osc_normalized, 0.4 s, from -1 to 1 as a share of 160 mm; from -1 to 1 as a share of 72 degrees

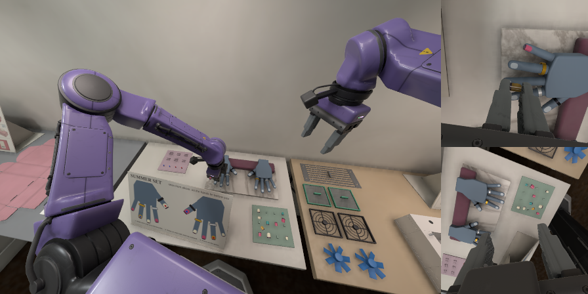R 498 -95 423, 0 0 -100, -71 -71 1, 60. L 453 190 121, 13 1 -99, 99 11 13, 14. Base. Camera 124 33 705, 63 27 -73, 40 -92 0

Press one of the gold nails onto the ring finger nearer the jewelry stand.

[0.000, 0.000, 0.000, 0.000, 0.000, 0.000, -0.28, 0.000, 0.007, -0.111, 0.002, -0.005, -0.006, 0.79, 0.000, 0.000, 0.000]
